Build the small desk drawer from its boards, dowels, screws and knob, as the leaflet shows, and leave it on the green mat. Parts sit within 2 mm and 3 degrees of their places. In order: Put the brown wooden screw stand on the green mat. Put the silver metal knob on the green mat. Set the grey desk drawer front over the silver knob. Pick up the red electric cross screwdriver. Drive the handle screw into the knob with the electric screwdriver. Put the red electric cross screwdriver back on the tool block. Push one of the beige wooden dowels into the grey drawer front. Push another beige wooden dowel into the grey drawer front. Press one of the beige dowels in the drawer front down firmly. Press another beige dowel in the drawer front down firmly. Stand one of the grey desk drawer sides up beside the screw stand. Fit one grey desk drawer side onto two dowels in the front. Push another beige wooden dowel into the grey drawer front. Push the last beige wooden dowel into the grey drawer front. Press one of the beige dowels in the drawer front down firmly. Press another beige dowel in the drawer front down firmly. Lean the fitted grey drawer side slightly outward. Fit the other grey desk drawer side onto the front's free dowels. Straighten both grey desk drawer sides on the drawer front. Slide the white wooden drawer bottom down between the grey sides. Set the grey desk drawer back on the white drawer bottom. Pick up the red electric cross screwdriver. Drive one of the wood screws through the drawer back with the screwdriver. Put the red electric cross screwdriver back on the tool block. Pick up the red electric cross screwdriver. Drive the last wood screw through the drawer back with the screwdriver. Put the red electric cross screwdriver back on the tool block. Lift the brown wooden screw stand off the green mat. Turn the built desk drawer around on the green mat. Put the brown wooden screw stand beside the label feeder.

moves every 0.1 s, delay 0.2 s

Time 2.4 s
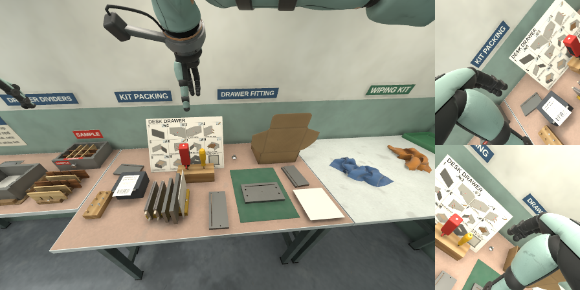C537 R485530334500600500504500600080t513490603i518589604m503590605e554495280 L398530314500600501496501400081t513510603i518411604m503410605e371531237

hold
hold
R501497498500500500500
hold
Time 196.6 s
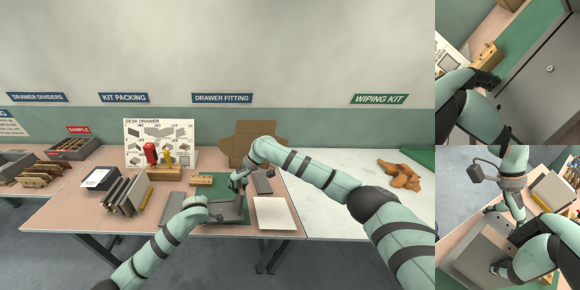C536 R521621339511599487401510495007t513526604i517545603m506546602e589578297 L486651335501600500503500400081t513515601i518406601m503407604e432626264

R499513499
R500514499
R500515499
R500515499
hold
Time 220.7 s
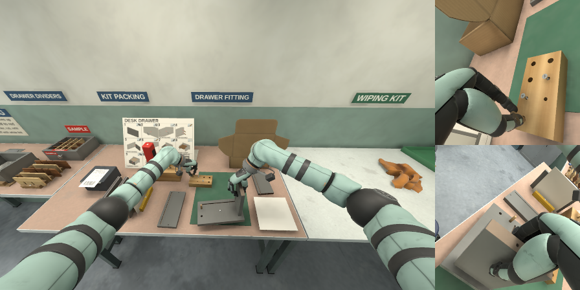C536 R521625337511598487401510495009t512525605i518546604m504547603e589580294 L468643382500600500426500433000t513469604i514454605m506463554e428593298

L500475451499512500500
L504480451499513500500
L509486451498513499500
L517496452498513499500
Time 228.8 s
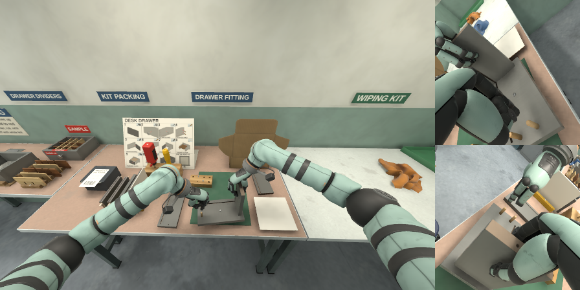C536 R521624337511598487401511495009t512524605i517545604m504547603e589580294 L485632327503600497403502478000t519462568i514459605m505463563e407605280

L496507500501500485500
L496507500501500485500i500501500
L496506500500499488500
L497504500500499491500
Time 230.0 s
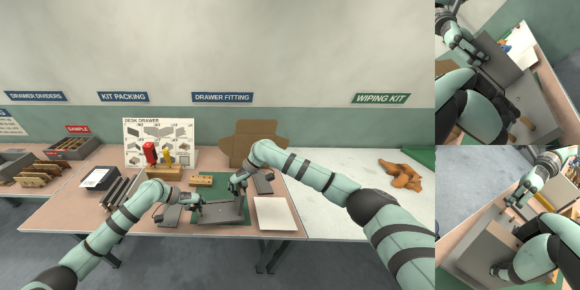C536 R521624337511598487401511495009t512524605i517545604m504547603e589580294 L484638328534594498408533477000t518463567i515462604m505463563e406615267

R500499499t505533485i501483491m500490495 L500504499
R500500499i500482491m499491496 L500505499i500499500
R500501499 L500506499
R501503499m501490494 L500509499
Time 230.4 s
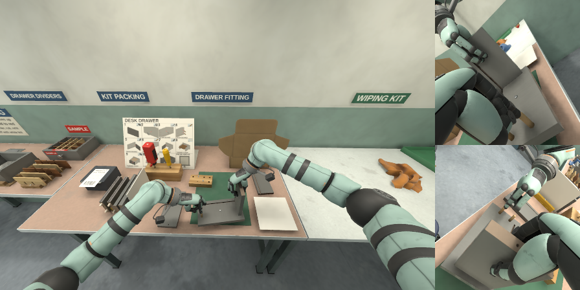C536 R521625337511598487401511495008t511525605i518545603m504547603e589580294 L484640328534594498408533477000t518463567i515463604m505463563e407615266

R501505499 L500511499
R502506500 L500511499i499498501
R502506500 L500510499e506506496
L500507499i499496501
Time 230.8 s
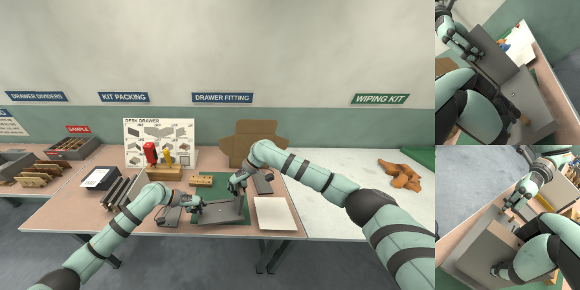C536 R521625338511599487401510495008t511525605i516545603m503546603e589580295 L484642329535594498408533477000t518463568i515463603m505463563e408616267

R502504500 L501502500i499496501
R502501500 L501496500i499496501
R502499499 L501492499
R501498498 L501489499i499495502
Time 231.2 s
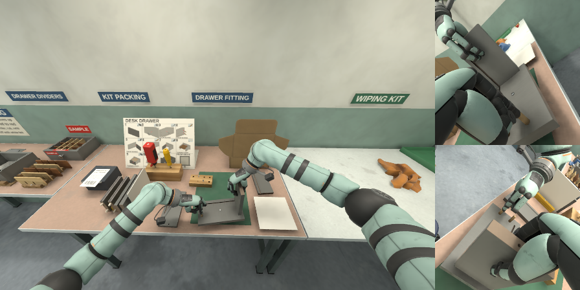C536 R521625338511598487401511495008t511525605i516545603m503546602e589580295 L484642329534594498408533477000t518463567i515462604m505463563e409617267

L500487498i499496501
L499488499i500499500
L499491506
L499495515i500502499
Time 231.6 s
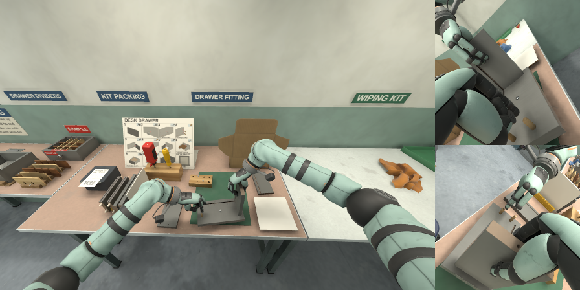C536 R521624337511598487401511495008t511525605i516545603m503547603e590580294 L484638328534594498408533477000t518463567i514458605m505463563e407615266

L499499519i500501500
L499501517
R500498499 L499500510
hold
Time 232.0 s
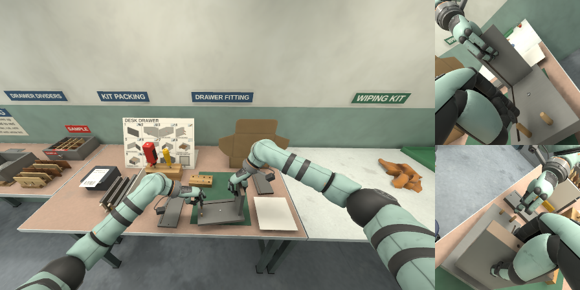C536 R521625337511598487401511495008t511525605i516545603m503546603e590580294 L483637335534594497408533477000t518463567i514459605m505463563e408613271

hold
hold
L500502498
L500504498
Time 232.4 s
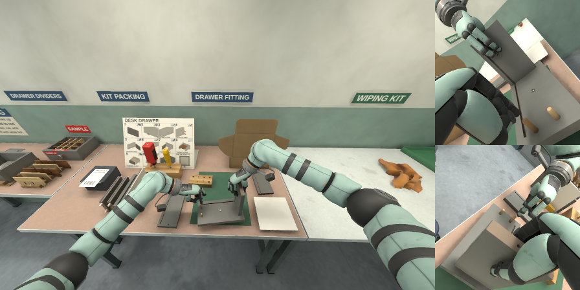C536 R521624337511598487401511495008t511525605i516545604m503547603e590580294 L483637336534594498408533477000t518463567i514460605m505463563e410613273

L500504498
L500504498
R500499499 L500504499
R500500499 L500505499
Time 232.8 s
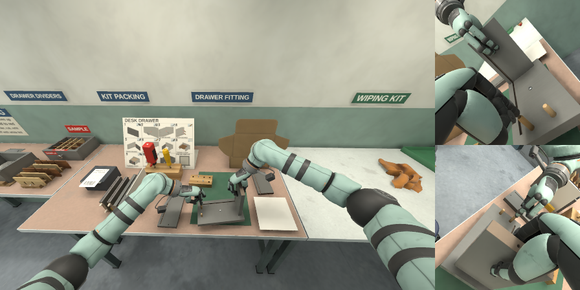C536 R521624337511598487401511495008t511525605i516545604m503547603e590580294 L483639336534594498408533477000t518463567i514460605m505463563e410613272

R501502499 L500507499
R501503499 L501509499
R501505500 L501511499
R502506500 L500512499
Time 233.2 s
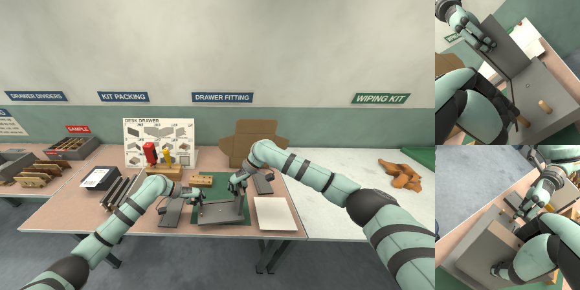C536 R521625338511599487401510495008t511525605i516545603m503546603e589580295 L483641337534594498408533477000t518463567i514460605m505463563e411614272

Ri500482490m501491496 L500510499
L500508500
R502504500 L501503500
R502501500 L501497499
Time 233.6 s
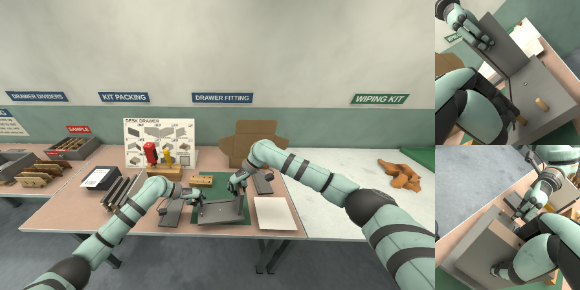C536 R521625338511599487401510495008t512525605i517545603m504546602e589580296 L483642337535594498409534477000t518463567i514460605m505463563e411615273

R502500499 L501492499
R501498498 L500489499
L500487498
L500488498
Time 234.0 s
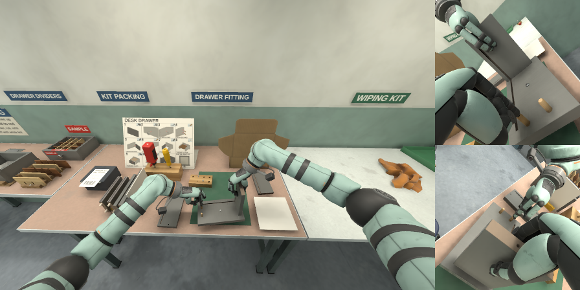C536 R521625337511598487401511495008t512525605i518545603m505546603e589580294 L483640336534594498408533477000t518463567i514460605m505463563e410614271

L500492498
hold
hold
hold
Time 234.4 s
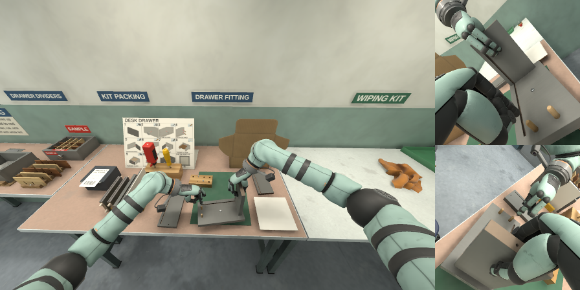C536 R521624337511598487401511495008t512525605i518545603m505546603e590580294 L483637336534594498408533477000t518463567i514460605m505463563e409612273

Rt504528488i499485492m499493496 L493492497500498501500
Rt504525491i499487494m499494497 L485486494500494503500
Rt504523492i499488494 L475484491499490506500e479494489
Rt503521493i500489495m499495498 L466483489498488507500
R502499500499500502500t503520494 L463484487497486508500
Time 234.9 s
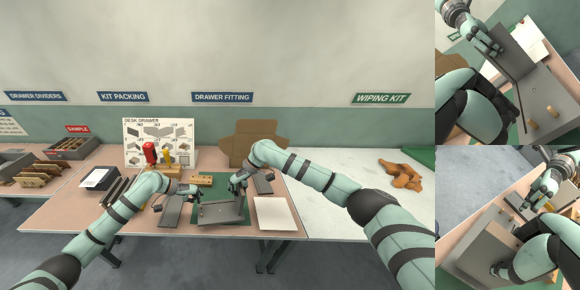C536 R521624337511598487401510495008t512525605i517545604m505547603e590580294 L480634335532595499409531473000t518463567i514460605m505463563e405611271

R505501501499500504500t503519494i500490495 L463484487498486508500
R508503501499500506500 L463484488498486508500
R511504500499500508500t503518494i499491496 L464484488497486508500e474481484
R513505500499500510500 L464484488497486508500e476480484
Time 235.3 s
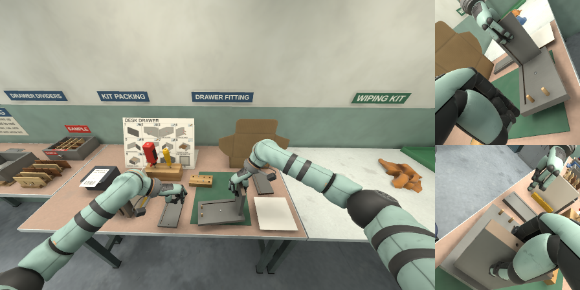C536 R522625338508599486400507495009t512524605i518545604m503547603e590581293 L464627330520598502413519454000t518463567i514460605m505463563e392605263

R514506501499500511500t502517495m501496498 L464485488498486508500e477478484
R513507501499500510500 L467486489498488507500e480477485
R511506500499500509500 L471487490498490507500e484479488
R509505500499500507500 L479490493499492505500e489484492
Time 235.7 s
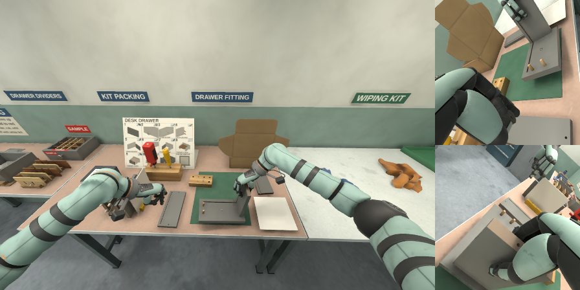C536 R527627338494598484400493495009t513524605i518545604m504546603e594586289 L447621325508600502424507435000t518463567i514460605m505463563e380596256

R507504500499500505500 L486494495499494503500
R504502500500500504500 L493496497499497502500
R503501499500500502500
R502500499500500501500
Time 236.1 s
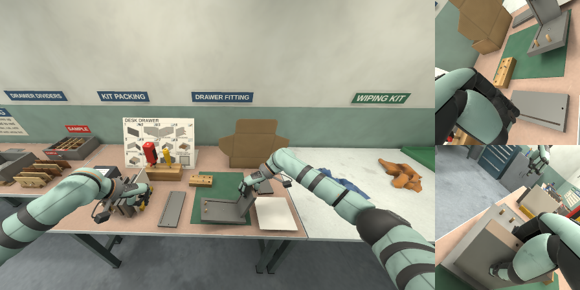C536 R530630339483597482402481495009t513524605i518545604m504547603e595589287 L437617323501600500433501426000t518463567i514460605m505463563e374589251

hold
hold
hold
hold
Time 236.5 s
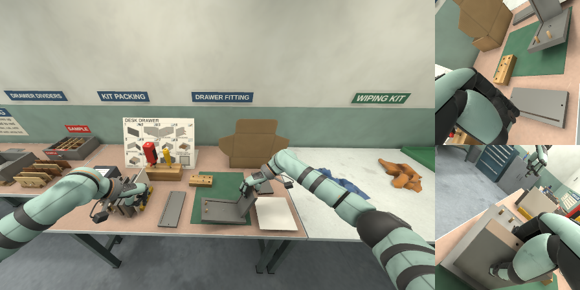C536 R531630339480596482402479495009t513524605i518545604m504547603e596590286 L436617322500600500433500426000t518463567i514460605m505463563e374588251

Rt501513496i499493497m500497498
Rt500504499i500498499m500499499
Rt500499500i500501500m500501500
Rt500499500i500501500m500501500
Rt500498500i500502500m500502500
Rt500498500i500502500m500502500
Rt500495500i500506501m500506501 L500498499
R500498498t500492499i500513501m500512501
Rt500491499i500515501m499514501
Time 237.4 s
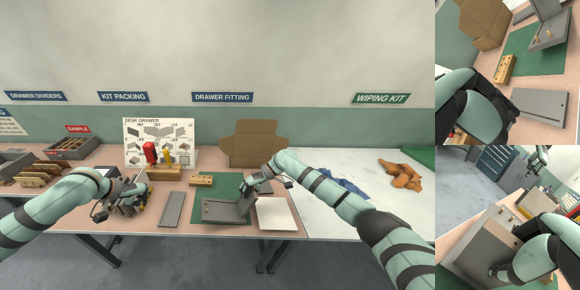C536 R531631339480596482402479495014t513522605i518548604m504549603e596590286 L436617322500600500433500426000t518463567i514460605m505463563e374588251

Rt500494499
Rt500498500i499506500m499506501
hold
hold
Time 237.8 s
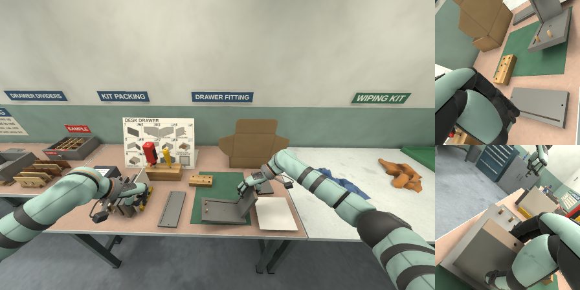C536 R531631339480596482402479495037t513513604i518563605m504563604e596590286 L436617322500600500433500426000t518463567i514460605m505463563e374588251

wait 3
R501496499
R503487501
R506476503500501500500
R513466501500505499500
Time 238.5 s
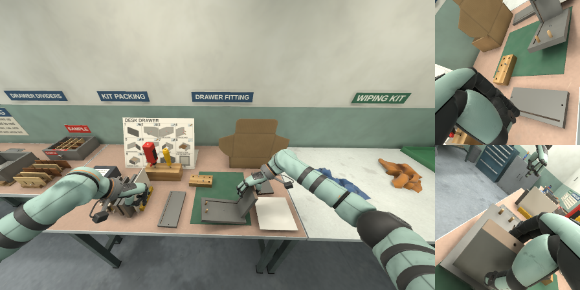C536 R531630339480596482402479495040t513513605i517565605m503565605e596590286 L436617322500600500433500426000t518463567i514460605m505463563e374588251

R519461496501509498500
R523469490501513496500
R524479486501516496500
R523485484501517496500
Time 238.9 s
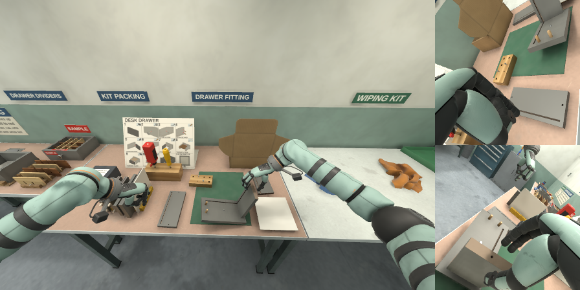C536 R536617339481597485402481503040t513513605i517565605m503565605e603583285 L436617322500600500433500426000t518463567i514460605m505463563e374588250

R523488484501517495500
R523489484501517495500
R522489484500517496500
R522488484501517496500
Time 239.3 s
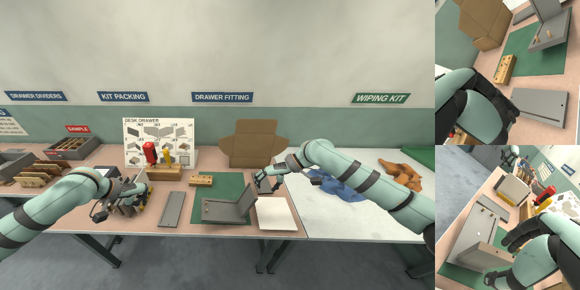C536 R546610333485599491405488528040t513513605i517565605m503565605e617577274 L436617322500600500433500426000t518463567i514460605m505463563e374588251

R522488484501517495500
R522489484501517495500
R522488485501517496500
R522488485501517496500
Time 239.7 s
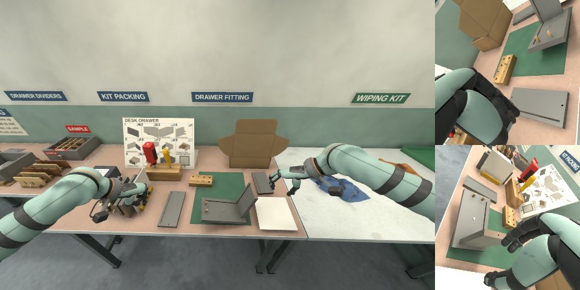C536 R556605327491599496415494552040t513513605i517565605m503565605e627568262 L436617323500600500433500426000t518463567i514460605m505463563e374588251

R521489484500516495500
R518491487500513496500
R514493490501511497500
R508495494
